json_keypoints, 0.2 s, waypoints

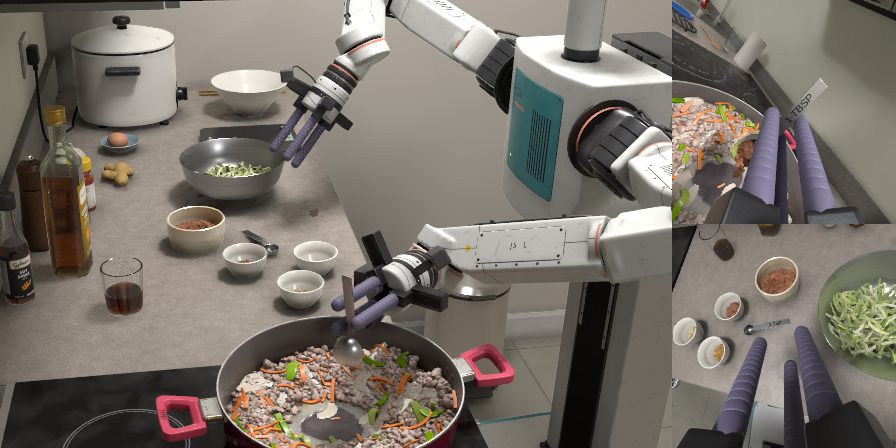R 556 -127 134, 64 21 -74, 62 -71 33, 40. L 610 492 161, 76 65 7, 31 -45 84, 22. Camera 880 1447 773, -23 -87 -44, -97 25 2
{"right": {"points": [480.2, -152.3, 223.6, 537.7, -105.9, 124.3, 575.2, -148.6, 144.5]}, "left": {"points": [519.4, 413.9, 152.8, 616.7, 482.5, 178.8, 603.8, 501.2, 143.8]}}

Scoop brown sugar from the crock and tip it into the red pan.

{"left": {"points": [516.1, 410.9, 164.7, 608.5, 478.6, 203.9, 601.5, 495.8, 177.3]}}
